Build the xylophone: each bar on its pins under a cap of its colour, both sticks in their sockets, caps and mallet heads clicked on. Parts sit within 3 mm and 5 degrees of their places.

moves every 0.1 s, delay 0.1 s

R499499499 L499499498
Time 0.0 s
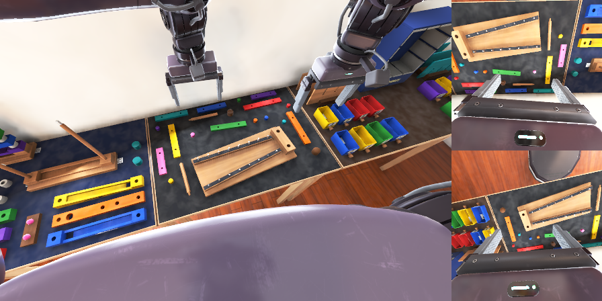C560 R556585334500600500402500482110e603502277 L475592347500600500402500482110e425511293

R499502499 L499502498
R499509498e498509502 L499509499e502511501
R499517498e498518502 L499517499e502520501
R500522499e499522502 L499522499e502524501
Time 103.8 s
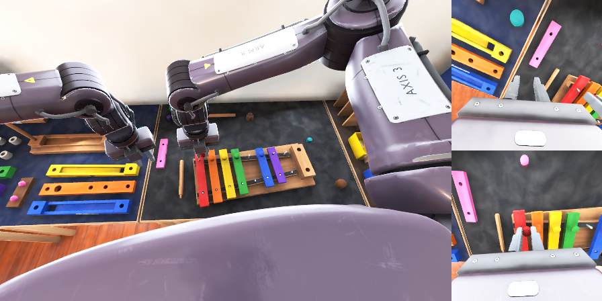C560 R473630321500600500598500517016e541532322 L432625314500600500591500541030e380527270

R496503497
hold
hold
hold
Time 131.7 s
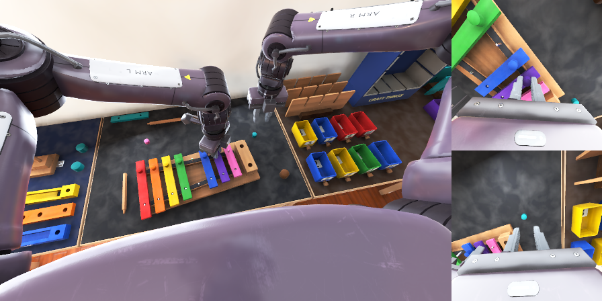C560 R526622353500600500600500509029e582525313 L487636327500600500544500590017e425535301

hold
hold
hold
L499498498
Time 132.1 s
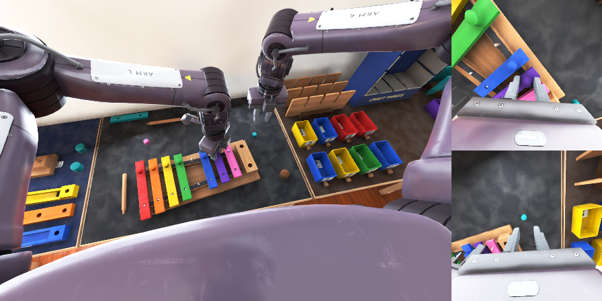C561 R526622353500600500600500509029e582525312 L487636326500600500544501590030e425535300

hold
hold
hold
hold
L499491499500500500509
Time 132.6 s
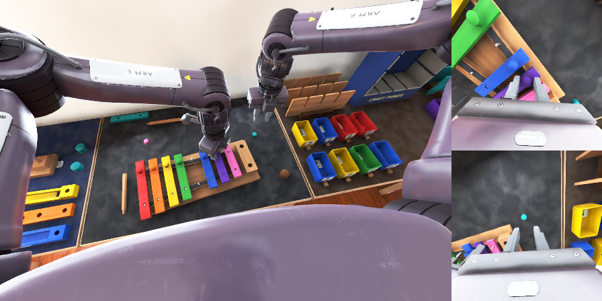C560 R526622353500600500600500509029e582525312 L487636326500600500544500590030e425535300

L497480500
L487467506501497499500
L474459513501495499500
L459468520502493499500
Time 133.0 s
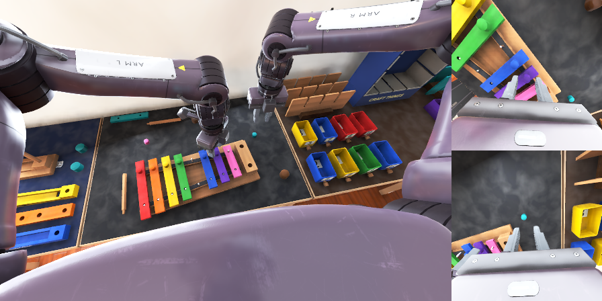C560 R526622353500600500600500509029e582525312 L484628327500600500543500590039e421531299

L448483525502490499500
L443493528502489499500e470495486
L443498530503489500500
L443500529503489500500
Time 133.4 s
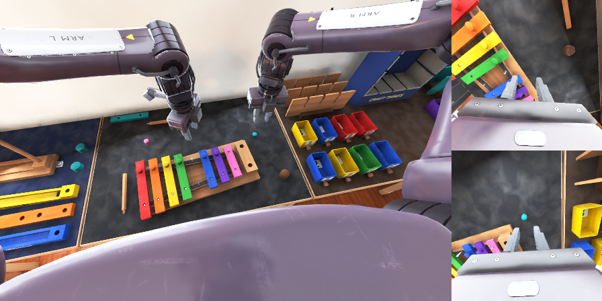C560 R526622353500600500600500509029e583525312 L464618339502600503530496595039e407525293

L443500529503489499500
L442505529503489500500
L442511529503489500500
L442517529503489500500
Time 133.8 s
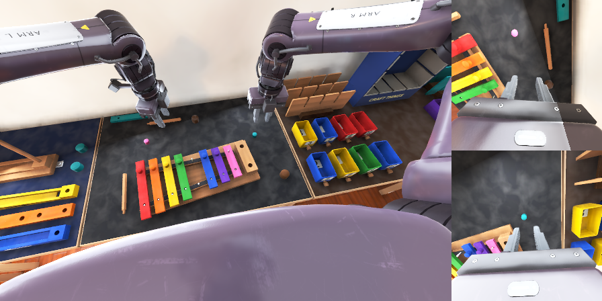C560 R527621353500600500600500509029e583525312 L435620354501600508511492599039e397529288

L443521529504489500500e500515504
L443524529503489501500
L444524529503489501500
L449524526503489501500
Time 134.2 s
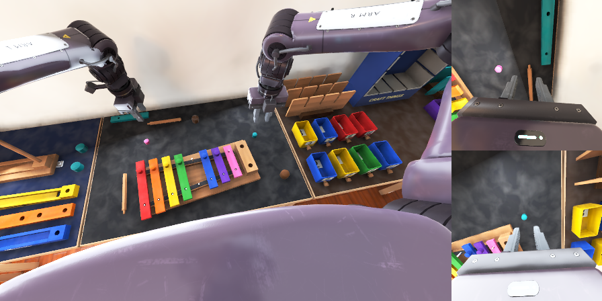C560 R527622353500600500600500509029e583525312 L410630368500599512494488599039e398537290

L455522522503491501500
L471516515503494500500
L486509508502497500500
L496503502
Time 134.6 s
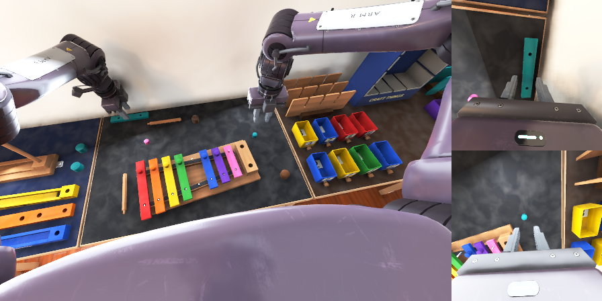C561 R527622352500600500600500509029e583525312 L393638376498599515483485597039e403545293

hold
hold
hold
L501499498
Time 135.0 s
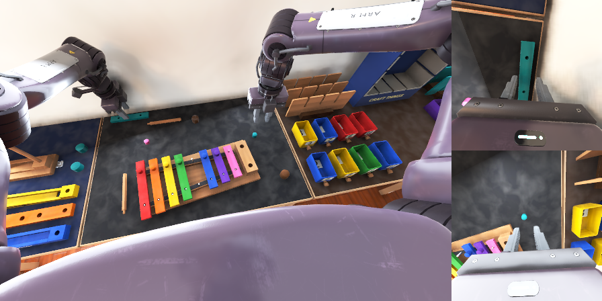C560 R527622353500600500600500509029e583525312 L392639377497599516482484597039e405547294

hold
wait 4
L502499496
hold
hold
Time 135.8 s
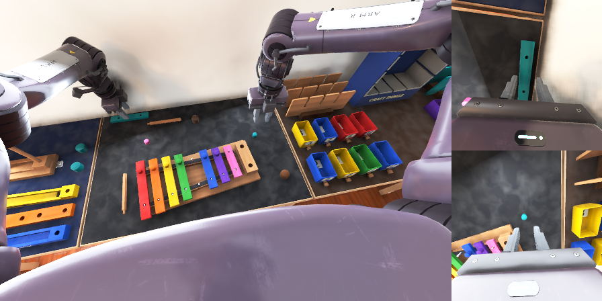C560 R527622353500600500600500509029e583525312 L392639377498599515482484597039e404546294

hold
hold
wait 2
L500502498
L500506498
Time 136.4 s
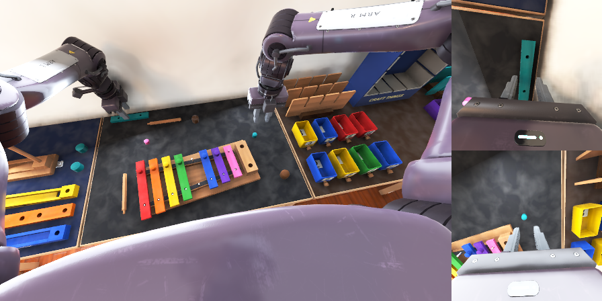C560 R527622353500600500600500509029e583525312 L392639377497599516482484597039e404546294

L500511498
L501513498500500500461
L501511498
L501506497
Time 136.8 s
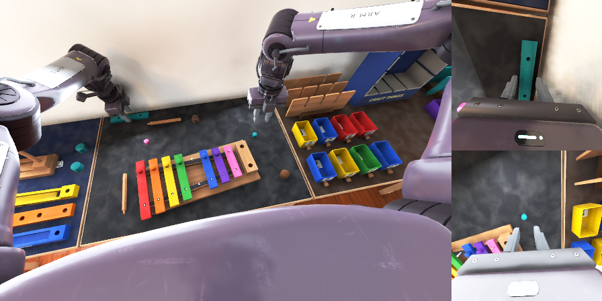C560 R527622353500600500600500509029e583525312 L392645377498599515482484597039e407550295

L500502497
hold
hold
hold
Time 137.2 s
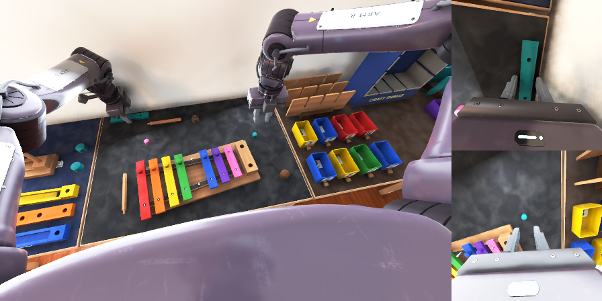C560 R527622353500600500600500509029e583525312 L392646377497599515482484597032e407551295

hold
hold
L504491494500502500500
L509482490500504500500
L518471481500509500500e473479485
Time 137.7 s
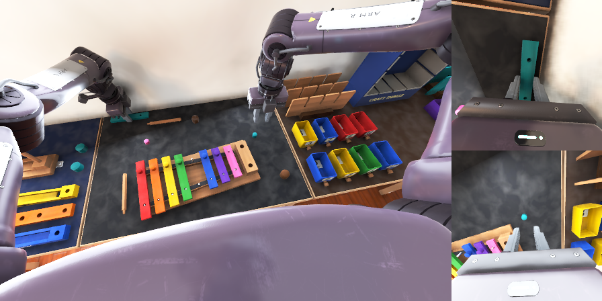C561 R527622352500600500600500509029e583525312 L393645377498599515484484597027e406550294

L528463473500515500500e466478479
L537464467500520500500e471481478
L544475462499523500500e478483480
L548488459499525500500
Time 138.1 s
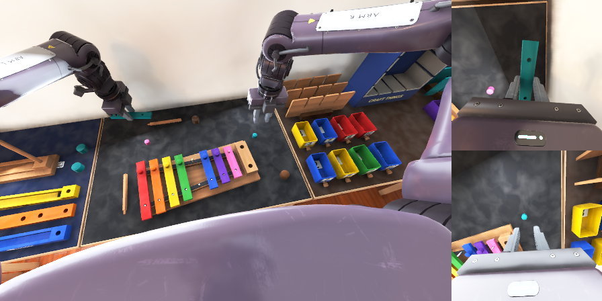C560 R527622353500600500600500509029e583525312 L407630365501599516509484598027e388538283

L549495458499525499500
L549500457499525499500
L549500457499526500500
L549500457499526500500
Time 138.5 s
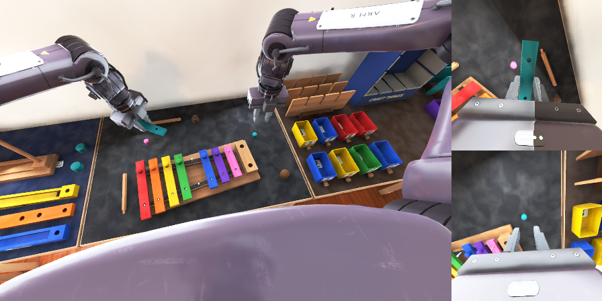C560 R527621353500600500600500509029e583525312 L425627349506599515540484590027e384536278

L548500458500525500500e502496502
L548500458500525499500e507494506
L548500458499525499500e510497510
L547500458499525500500e514500514
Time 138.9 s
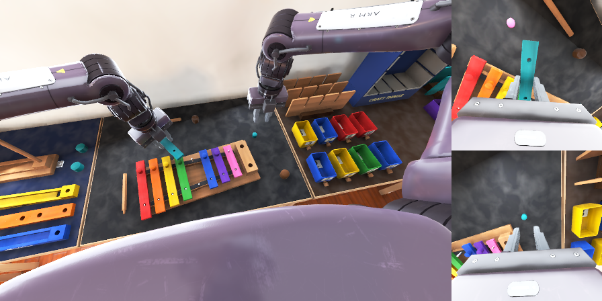C560 R527622353500600500600500509029e583525312 L446628330511599511572484568027e384534278

L545501459499524500500e517499516
L537503466500520500500
L527504475500514500500
L516504485500508499500
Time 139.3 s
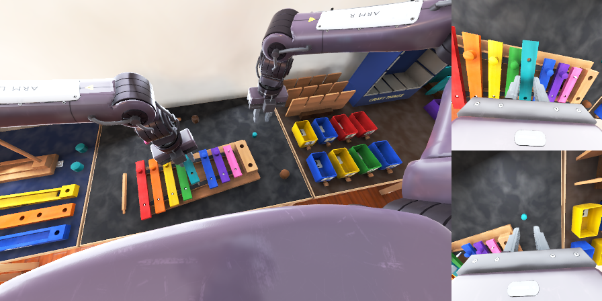C560 R526622353500600500600500509029e582525312 L465628313514599506591485538027e391533284

L506503494500503499500
L500502498
L499501499500500500500
hold
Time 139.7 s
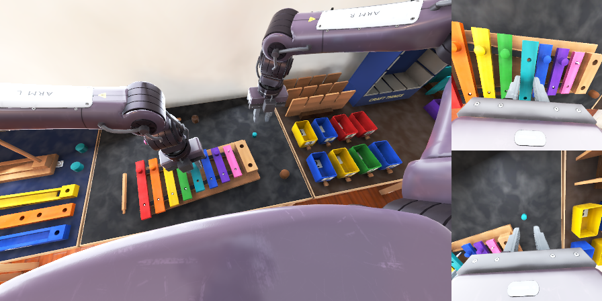C560 R527621353500600500600500509029e583525312 L470630310515599505594484531027e393534286

hold
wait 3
L499499500
L499499501
hold
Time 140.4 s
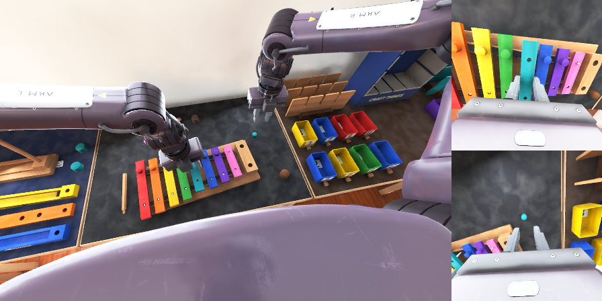C560 R526621353500600500600500509029e583525312 L469630310515599505594484531027e393534286

hold
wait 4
Re497498503 L499502499
L499506498
L500510498
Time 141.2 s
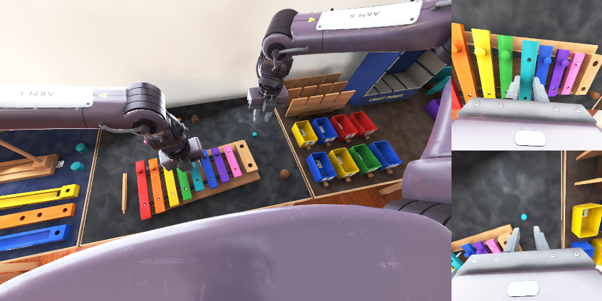C560 R527622353500600500600500509029e583525312 L469631310515599505594484531027e393535287

L500512498
L500510499
L500509499500500500510
L500507499500500500509
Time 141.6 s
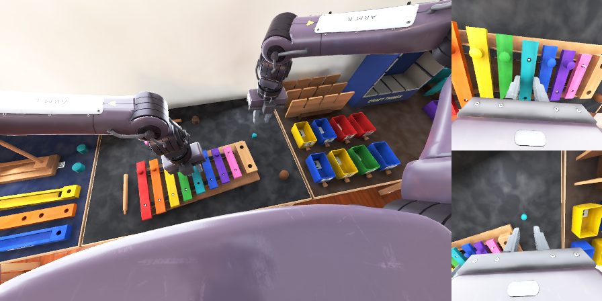C560 R526623353500600500600500509029e582526312 L469637310515599505594484531027e394538288

L500504499
hold
hold
hold
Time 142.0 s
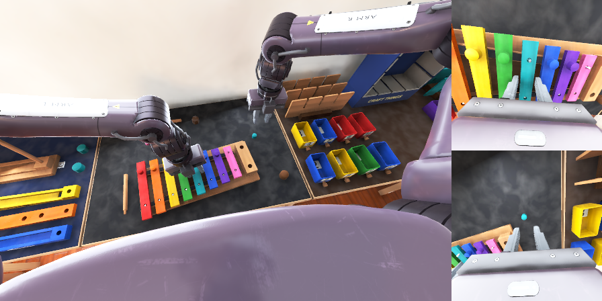C560 R526623353500600500600500509029e583526313 L469639310515599505594484531036e394540288

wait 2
R501500499 L499491499500500500497
R505501498 L497481501
R517504497 L488473507500500501500
R527507496 L477470515499500502500
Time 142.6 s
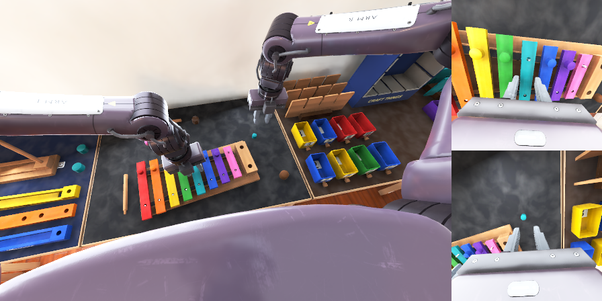C560 R528624353500600500600500509029e585526311 L468634311515599505594485531033e392536286

R526506497 L464479524499500503500
R518503498 L453494532499499504500e490491489
R508501498 L447506535498499504500
R502500499 L446513536498499504500
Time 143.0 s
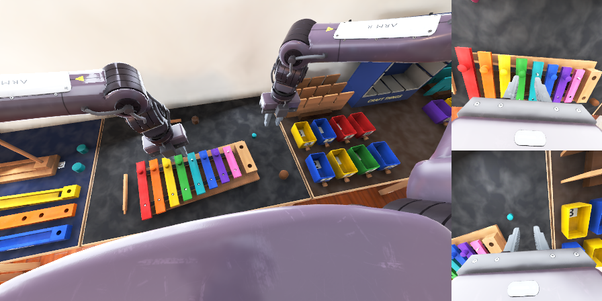C560 R538626352500600500600500509029e591528308 L451628323510599503594490532033e387532281

L446517535499499505500
L447519534500499505500
L452519531499500504500
L459518527499500504500
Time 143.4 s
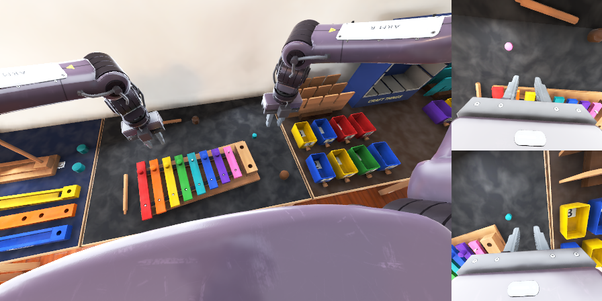C560 R539626352500600500600500509029e591528308 L428635339504600500594496534033e388535282

L473513519
L486508509
L495503502501500501500
L499500499
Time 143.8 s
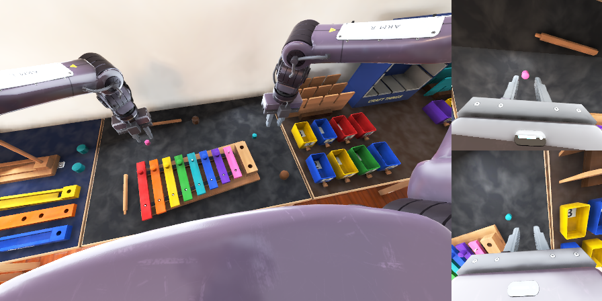C560 R539626352500600500600500509029e591528307 L417641346501600500594499534033e390537284

hold
hold
hold
hold
hold
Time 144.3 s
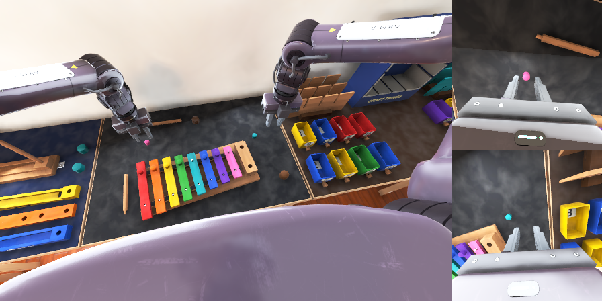C560 R539626352500600500600500509029e591528308 L417641346500600500594500534033e390537284

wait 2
L500504498
L500509497e506502505
L500513498e507504506
L501514499500499500467e506508506
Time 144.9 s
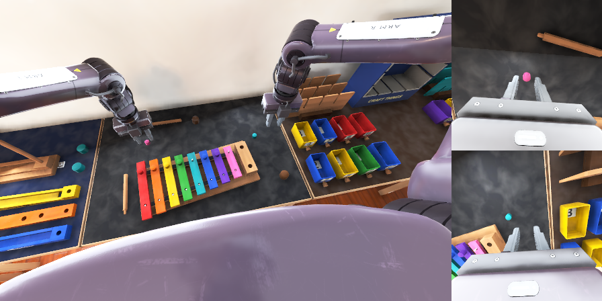C560 R539626352500600500600500509029e591528308 L417643346500600500594500534033e391537285

L500512498e505509505
L500507499500500500500e503509503
L500503499e502506502
Le502501502
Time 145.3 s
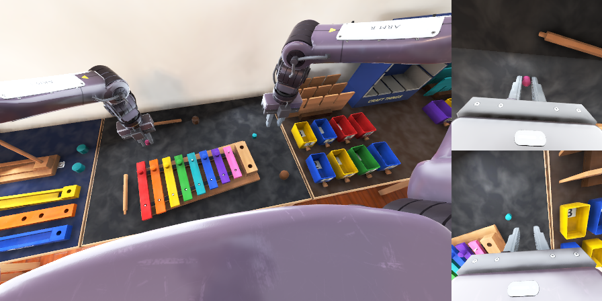C560 R539626352500600500600500509029e591527308 L417648346500600500594500534018e392540286

hold
hold
hold
hold
L504492498
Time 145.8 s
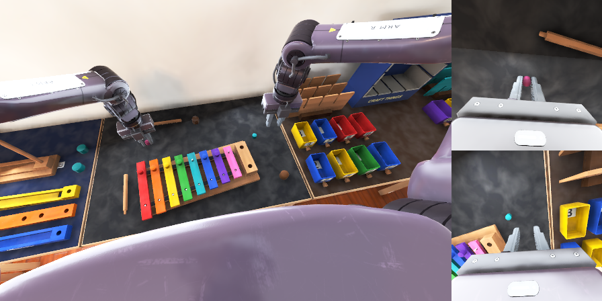C560 R539626352500600500600500509029e591528308 L417648346500600500594500534017e392540286

L511481497
L527466494
L543457490
L554461488500501500500
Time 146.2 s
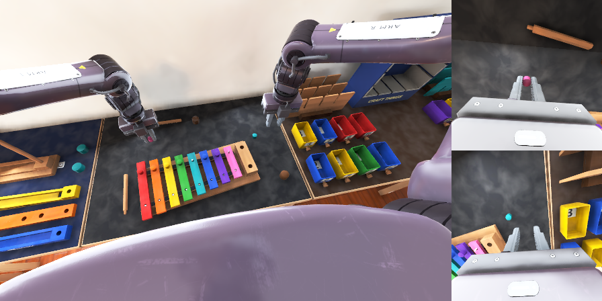C560 R539626352500600500600500509029e592528308 L426638344500600500594500534017e392536285

L560471486
L561485487e529494518
L561495487499501500500
L561500487
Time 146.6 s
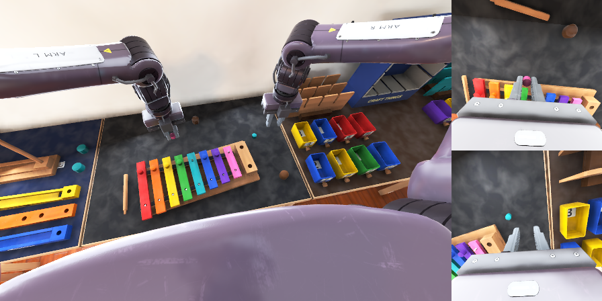C560 R538626352500600500600500509029e591528308 L452628339500600500594500533017e400531290

L562501486
L561503486
L560505486500501499500e548501514
L555508488e548498510
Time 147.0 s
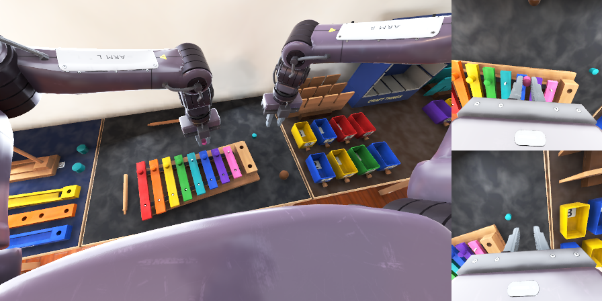C560 R538627352500600500600500509029e591528308 L483629332500600499595501532017e422533300

L546509490e542504507
L530507492
L515504495
L505502498
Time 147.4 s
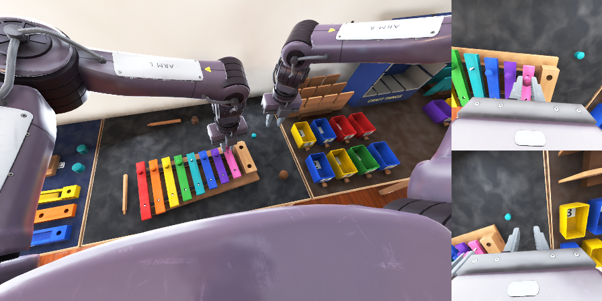C560 R538627352500600500600500509029e590528308 L497633329500600499595500532017e434534301

hold
L499499499
hold
hold
hold
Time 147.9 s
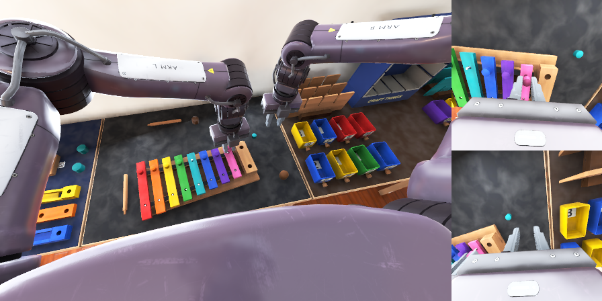C560 R538627352500600500600500509029e591528308 L498633329500600499595500532017e435534302

hold
hold
L498499499
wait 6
L499503498
L498506498
